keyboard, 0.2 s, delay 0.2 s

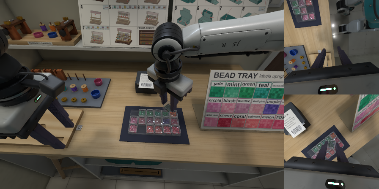R 102 360 291, 19 97 15, 65 -1 -76, 34. L -218 321 152, 1 100 1, -1 1 -100, 51. Base. Camera 483, 0 72 69, 100 0 0

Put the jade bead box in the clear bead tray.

R> a46 f17 w10 q14 x6
